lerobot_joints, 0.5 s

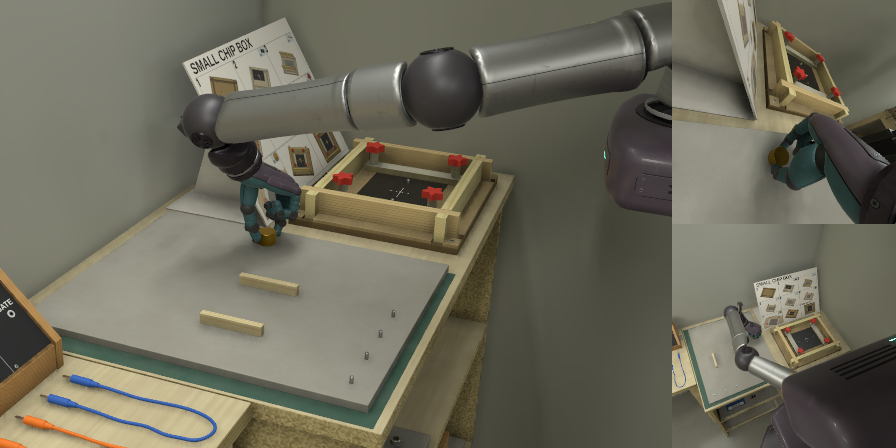R joints -31 100 -76 36 51 90 118, 648 37 32, -1 -1 -100, -49 -87 1, 14, tips 15 26 124, 15 66 125, 7 44 71, -10 41 64, -21 39 58. Torso joints 846. Base. Camera 134 1230 630, 29 -87 -41, -94 -34 4
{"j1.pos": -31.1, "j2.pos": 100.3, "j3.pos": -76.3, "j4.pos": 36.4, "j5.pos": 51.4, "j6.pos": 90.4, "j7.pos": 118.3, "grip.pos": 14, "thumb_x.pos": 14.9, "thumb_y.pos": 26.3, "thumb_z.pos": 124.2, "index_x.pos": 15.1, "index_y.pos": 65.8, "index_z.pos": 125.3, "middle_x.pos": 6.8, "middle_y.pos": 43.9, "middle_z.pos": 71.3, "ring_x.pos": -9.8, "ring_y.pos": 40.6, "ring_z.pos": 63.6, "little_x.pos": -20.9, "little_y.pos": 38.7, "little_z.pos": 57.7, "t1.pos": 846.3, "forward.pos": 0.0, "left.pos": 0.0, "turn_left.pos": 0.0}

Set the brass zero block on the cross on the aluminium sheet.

{"j1.pos": -35.4, "j2.pos": 93.3, "j3.pos": -77.2, "j4.pos": 49.3, "j5.pos": 48.5, "j6.pos": 89.8, "j7.pos": 109.5, "grip.pos": 0, "thumb_x.pos": 15.9, "thumb_y.pos": 39.8, "thumb_z.pos": 121.0, "index_x.pos": 16.8, "index_y.pos": 52.1, "index_z.pos": 121.5, "middle_x.pos": 6.9, "middle_y.pos": 44.0, "middle_z.pos": 66.7, "ring_x.pos": -9.8, "ring_y.pos": 40.6, "ring_z.pos": 59.0, "little_x.pos": -20.6, "little_y.pos": 39.5, "little_z.pos": 53.6, "t1.pos": 846.5, "forward.pos": -0.1, "left.pos": 0.0, "turn_left.pos": 0.0}
